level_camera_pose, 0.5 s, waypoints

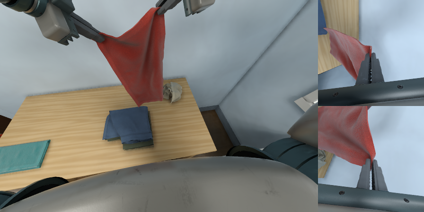R 8 115 439, -46 57 68, -32 -82 48, 6. L -208 180 398, 20 71 67, -35 -59 73, 3. Base. Head -9 57. Camera 1525, 0 84 54, 100 0 0
R502529360454557568468418548006 L448545350520571567465441573003 B500500500 E500500

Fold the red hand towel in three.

R502531360473558577481418555007 L442537350501565576479426564000
